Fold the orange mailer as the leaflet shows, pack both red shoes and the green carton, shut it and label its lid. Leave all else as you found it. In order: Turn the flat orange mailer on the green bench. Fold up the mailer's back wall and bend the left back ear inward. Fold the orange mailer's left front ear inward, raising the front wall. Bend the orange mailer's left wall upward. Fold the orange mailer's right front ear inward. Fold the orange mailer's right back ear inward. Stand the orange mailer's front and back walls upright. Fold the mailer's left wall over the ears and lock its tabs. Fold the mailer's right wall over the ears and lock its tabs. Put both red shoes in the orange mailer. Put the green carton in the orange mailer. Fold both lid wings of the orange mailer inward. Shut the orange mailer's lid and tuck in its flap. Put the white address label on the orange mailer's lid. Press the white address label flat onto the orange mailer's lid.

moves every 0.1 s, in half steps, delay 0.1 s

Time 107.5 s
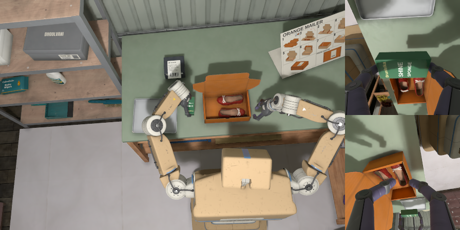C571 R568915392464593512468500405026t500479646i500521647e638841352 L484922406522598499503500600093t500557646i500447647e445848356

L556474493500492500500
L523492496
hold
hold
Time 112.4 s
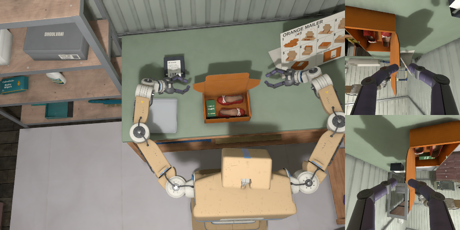C571 R585907434418553521476500403021t500481646i500518646e646867358 L479907430581553525470500596019t500520645i500484646e426868353

Re480512514
hold
hold
hold
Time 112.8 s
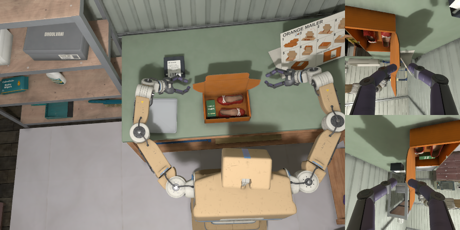C571 R585907434418553521476500403021t500481646i500518646e644869360 L479907430581553525470500596022t500520646i500481646e426868353

hold
hold
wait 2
Le512504509
Le520506514
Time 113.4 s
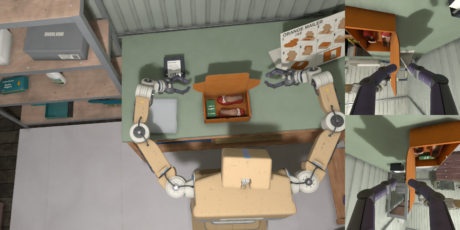C571 R585907434418553521476500403021t500481646i500518646e644869360 L479907430581553525470500595022t500520646i500481646e426868353

hold
hold
hold
hold
R482504497500498500500t500502499i500498499 L517504497500502500500t500499500
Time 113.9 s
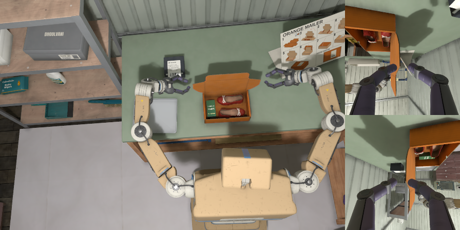C571 R585907434418553521476500403021t500481646i500518646e644868360 L479907430581553525470500596022t500520646i500481646e428869354

R466508497t500506498i500492498 L533506497t500495499i500506499
R458510495500496500500t500503499i500497499 L543508498500504500500t500497500i500503500
R458510495t500506498i500492497 L543508498t500496499i500505499
R456508496501496502500t500500501i500499500 L543510498500504500500t500501501i500499501
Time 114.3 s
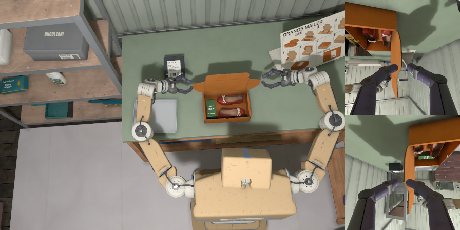C571 R579908433418553519477500403013t500485645i500514645e642870361 L484908431581553524472500596015t500516646i500485646e429870355

R459510494500500500500t500503499i500495498 L539510496500500500500t500497499i500504499
R470508485500512500500t500501502i500500503 L530508485500486500500t500497501i500503501
R488504475500528500500t500502501i500500502 L514504473500470500500t500496500
R497500467500538500500t500502501i500500502e568552458 L504498467501462502500t500496501i500503501
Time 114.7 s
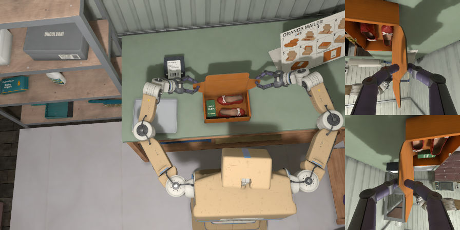C571 R571910432418553522473500404007t500487645i500511645e646875359 L492910429580553527467500595010t500513646i500487646e424877353

R495500468500542500500t500505500i500496500e556544461 L507498468500460500500t500497500i500505500
R492502470500540500500t500499500 L512500470500460500500t500501500i500505500
R488502472500538500500t500499500i500495500 L515502470502460499500i500505500
R484502472502538499500t500504498i500497499 L518502471502460499500t500497499i500502499
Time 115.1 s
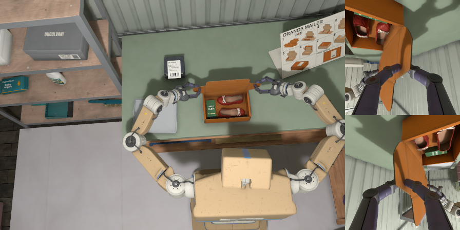C571 R570910427428553545447500415005t500487647i500508646e655882352 L494909424569554549442500581005t500513647i500492647e415883345

R482502473502538499500t500511496i500491495 L519504473500462500500t500491497i500506497
R480504474500538500500t500516493i500486492 L523504475500462500500t500488496i500509495
R475504477500538500500t500516493i500485492 L526504478500462500500t500488495i500511495
R472504479500540500500 L528504481500460500500t500487494i500511495
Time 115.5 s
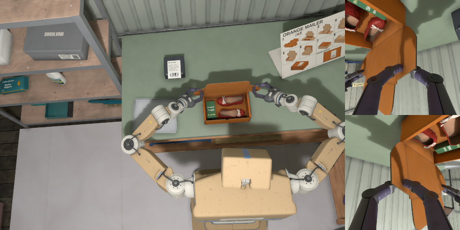C571 R568910422443553563426500433000t500489646i500505645e654882353 L497910420552553566422500562000t500513647i500496645e416884345

R468502481500540500500i500487494 L532504484500460500500t500485493i500510495
R468504484500538500500 L533504485500462500500t500484493i500510495
R467504487500538500500e407444552 L534504487500462500500e588436560
R469504490500538500500e389426548 L534506491498462501500i500511495e607410560
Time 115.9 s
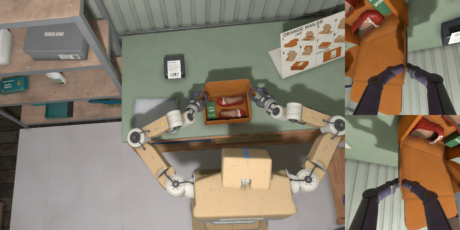C571 R563910419463553576410499456000t500490645i500504644e640875362 L501910417532553579407501537000t500511646i500497644e429877356

R471506489499536498500e380416536 L532506491498464501500i500512494e619388542
R479514475496526498500e397418518 L523516475495474503500i500513493e607396521
R487526459494514497500e424422500 L514528457493486504500e579414505
R497538451493504495500e449438493 L509540448490496503500e554440497
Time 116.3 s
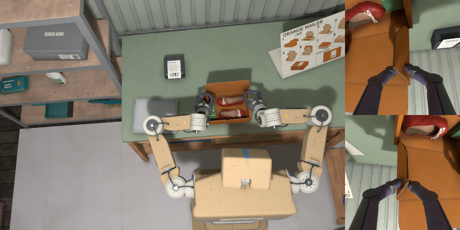C571 R559911417478553582403499475000t500491645i500505645e624863367 L505911415516553583402501518000t500511646i500495645e444861361

R501544453493500495500e461456493 L506548450e544456495
R503552457494496497500t500511495i500485492e464468493 L503554454493504504500e539468496
R503556461496494498500e467478496 L500558461495506503500e537480499
R503558466499492498500e464484498 L499562466498508501500e538488501
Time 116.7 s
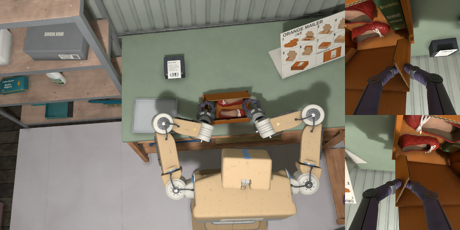C571 R559920406479556580403499475000t500491645i500506646e614852365 L506920404515557581402501518000t500510645i500494646e456850360

R504560472502492499500e459494501 L497564471501508502500t500488495i500516492e544496504
R506562478504494500500e452510505 L494566478504508502500e558508508
R506562483507492500500t500509497i500488494e451524508 L494564482507508500500t500491497i500513494e568518509
R506540490504492500500t500503499i500496498e492520507 L494542490504508500500t500497499i500504498e520518507
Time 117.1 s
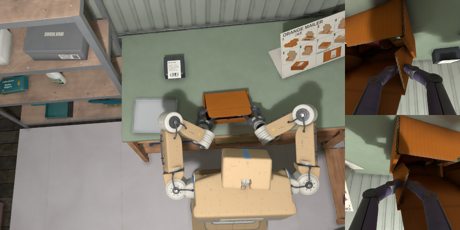C571 R560932401475554580404499470000t500491645i500506646e605854366 L506932399520555581403500523000t500509645i500494646e468851361

R507516496502490499500t500499500i500501500e541512504 L494520497501508502500t500501500i500499500e461514504
R506500499502490499500t500497500i500503500 L493504500499510503500t500503500i500497500e413516502
R504498500502490499500t500496500i500504500 L496500500501510502500t500505500i500496500
R503498498 L496500500
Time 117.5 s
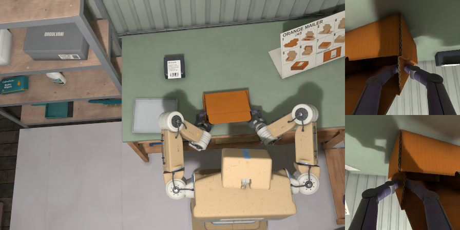C571 R561935400470553579406499465002t500489645i500508646e612856367 L505935398524554581404501528002t500511645i500492646e460854362

Li500496500
Rt500500499 Li500496500
R499502498 Li500496500
Lt500501501
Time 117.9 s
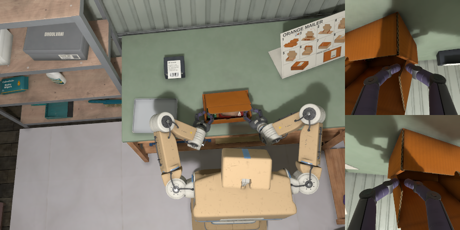C571 R562935400468553579407500462010t500485645i500511646e618857366 L504935398526553581405500531011t500514645i500487646e453856362

hold
R499504494500498500500t500494500i500508500 L500502496500502500500t500507501i500493501
R500508488497490499500t500492500 L495500484498510501500t500519500i500481500
R503504485500484500500t500493501i500508501 L489498477497520502500t500529500i500471500
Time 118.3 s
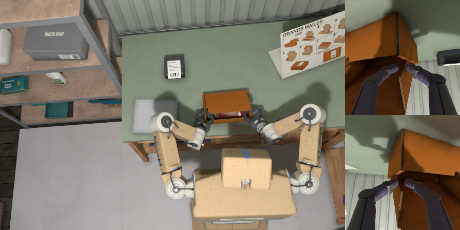C571 R561935400467553578408500461016t500482645i500514646e623859366 L504935398527553580405500532020t500519646i500482647e447858361

R504498484501480502500t500498501 L487490473498526501500i500475500
R508496486504478502500t500493501i500510501 L480486474500530500500
R518494492504470502500t500484500i500519500 L472482484498538501500
R528490500506462503500t500485500 L460480495497544502500
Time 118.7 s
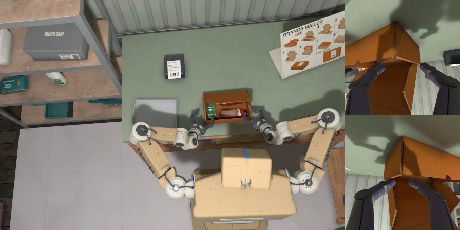C571 R563936397457553573414500449033t500474646i500524647e649874357 L501934393540556573412500548073t500545646i500456647e416872345

R534490503506454506500 L455474503497550502500t500501500
R544492504506444506500e582506410 L454464508496556505500
R549494508504438507500t500492500i500508500e559494426 L461448516496558505500
R548498518503438510500t500481500i500519500e530496460 L477426528495554507500
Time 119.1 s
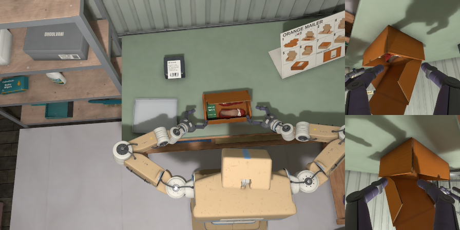C571 R569934398433549556436500424060t500462646i500538647e666877340 L492927394561559553435499576075t500546646i500454647e403871328

R539504531500446512500t500471500i500529500e500498500 L495408535493550508500
R524512546495456512500t500467497i500536496e477506532 L505402541493548511500
R512516556492464514500t500475496i500526495e458520555 L518406538493546511500
R508520560491466517500e442530567 L537424532494538513500
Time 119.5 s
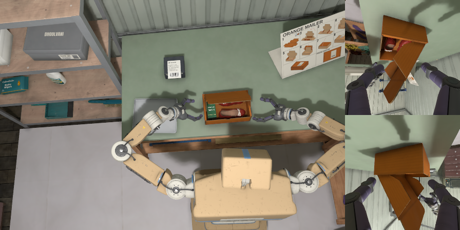C571 R575935405415544528467495406126t500427645i500572646e663878344 L491909401571565527465499594075t500546646i500454647e411858336

R505518560493468516500e431540568 L561446522495528515500
R499520554495472515500t500498499 L586474512497518518500
R484518544495478515500 L604492507498512520500
R459512521496486514500 L612500506498508520500
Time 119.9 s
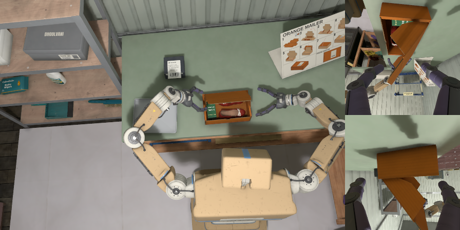C571 R575938416406535506489487401126t500418642i500580643e648888357 L505900405567573511483500599075t500546646i500454647e430847348

R436508505499494514500t500501500 L614502505498506520500
R426506497501500513500 L613502503499506522500
R437506495502500511500 L611502504499508522500
R465504495501500506500 L614502505499508522500
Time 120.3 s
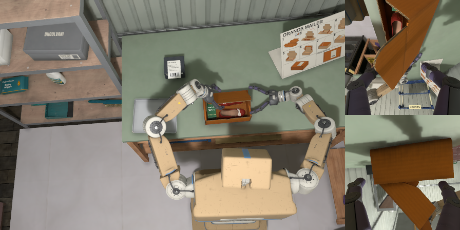C571 R562940417403526501495485401126t500419642i500580643e640895360 L528900407555583506489500599075t500546646i500454647e457842356

R490502499 L596502502498506517500
L556500500
hold
L497502499
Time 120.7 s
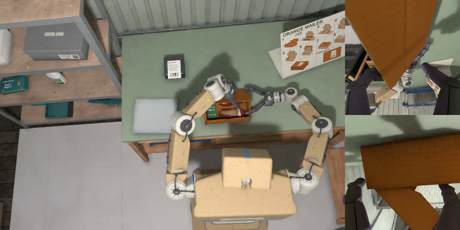C571 R560940417403524501496486401126t500419642i500580643e640896360 L544900408547588503492501600075t500546646i500454647e477841356

hold
hold
hold
L496502498
hold
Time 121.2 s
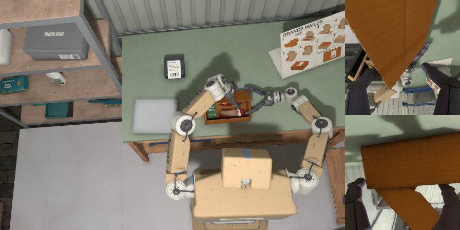C571 R560940417403524501496486401126t500419642i500580643e640896360 L544900408547588503492500600075t500546646i500454647e476841356

hold
hold
L497474488500498493500
L494450482501494486500
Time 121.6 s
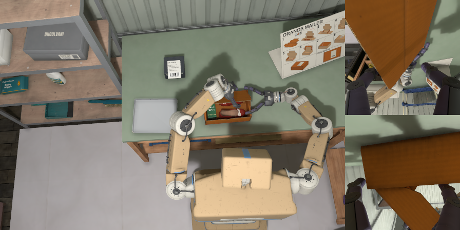C571 R560940417403524501496486401126t500419642i500580643e640896360 L543899407549587504492500600075t500546646i500454647e475841356

L492438493502492480500
L490446515504490479500
L490468543504488479500
L489492557502488480500
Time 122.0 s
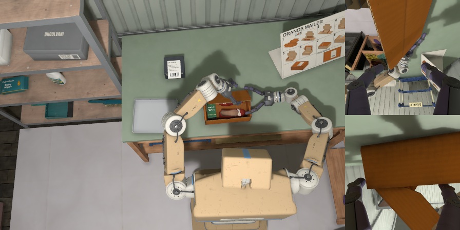C571 R560940417403524501496486401126t500419642i500580643e640896360 L542887410560579510485500599075t500546646i500454647e466840355

L491524544502492483500
L493544520503496489500
L495538503
hold
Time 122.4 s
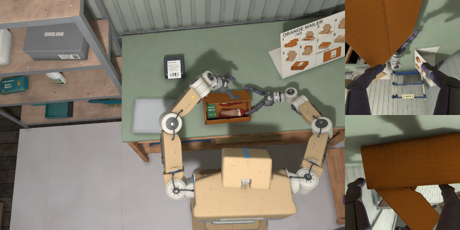C571 R560940417403524501496486401126t500419642i500580643e640896360 L541893417566574513481500598075t500546646i500454647e462846359

hold
hold
R498502497t500505503i500491504 L503516477498502508500e506488494
L508530458497508515500
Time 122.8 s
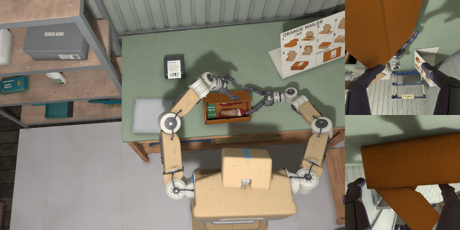C571 R560940417403524501496486401126t500420643i500579643e640896360 L541894415565575512481500598075t500546646i500454647e462846359

R499502494i500497502 L512538449496512525500
Rt500503502i500497501 L511538452497516530500
R500502496 L510538455497514530500
Rt500500499i500495502 L508542458497512523500
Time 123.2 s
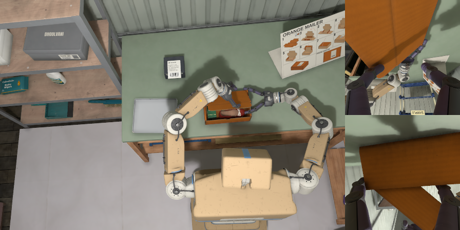C571 R560940417403524501496486401126t500424646i500573646e640896360 L543902406550586505491500600074t500546646i500455647e470842357

Rt500504501i500490503 L505548465499506514500
L501554469
Rt500506503i500490502 L500558479i500498500
Ri500493501 L499562491
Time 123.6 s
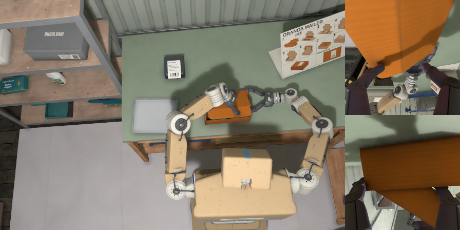C571 R560941416403524501496487401126t500425645i500568647e640896360 L544912400545589503493500600073t500546646i500457646e470844358

Rt500504502i500495501 L499564505i500496500
Ri500498501 L497558518503500501500
Rt500503501 L497548534i500497501
Ri500499500 L496534541502500499500
